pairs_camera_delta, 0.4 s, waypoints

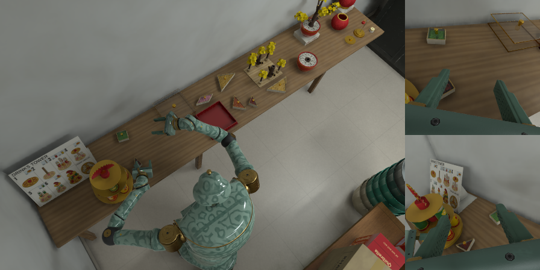R -266 -48 1719, -94 8 33, 7 -90 43, 70. L -354 167 1835, -12 -53 84, 99 -9 9, 68. Base. Camera 1942, 4 -42 -91

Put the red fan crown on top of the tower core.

done
